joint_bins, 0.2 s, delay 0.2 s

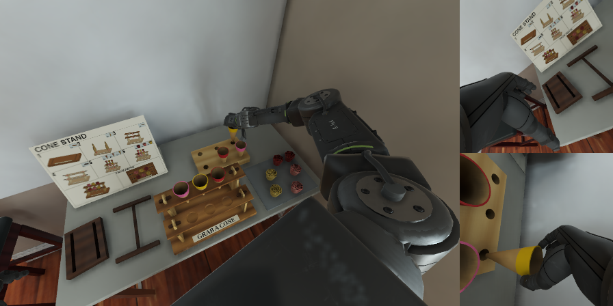R joints 72 51 -111 63 29 -13 27, 640 -423 169, 33 -47 -82, 82 58 0, 31, tips 12 9 105, 12 69 105, 5 36 58, -8 34 52, -18 33 46. L joints -32 56 19 134 40 -64 30, 376 349 262, 0 0 -100, -100 0 0, 81, tips 13 10 103, 18 -89 104, 3 -89 105, -11 -90 102, -24 -88 86. Torso joints 932. Base. Head -34 52. Camera 115 -43 776, 51 -35 -78, -57 -82 0

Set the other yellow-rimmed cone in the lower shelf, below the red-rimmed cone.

133 144 135 167 118 105 129 51 128 128 128 128 128 128 128 128 128 128 128 128 128 128 128 128 128 128 128 128 128 128 255 128 128 128 128 128 128 128 128 128 128 128 128 128 128 128 128 128 128 128 128 128
